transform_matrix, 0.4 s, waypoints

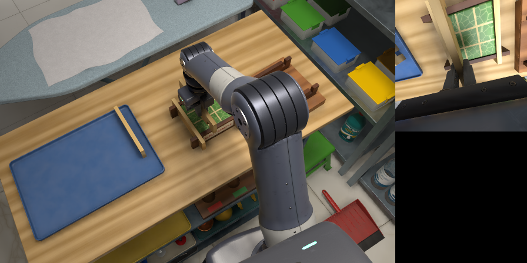R 521 65 128, -1 0 -100, 26 -97 -1, 12. Base. Camera -1 188 1009, 46 -9 -88, -29 -95 -5
matrix: 0.966 0.257 -0.007 0.521 0.257 -0.966 0.004 0.065 -0.006 -0.005 -1.000 0.128; gripper: 0.012
base: 0.000 0.000 0.000

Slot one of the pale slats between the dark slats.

matrix: 0.964 0.266 -0.008 0.521 0.266 -0.964 0.003 -0.078 -0.007 -0.005 -1.000 0.127; gripper: 0.000
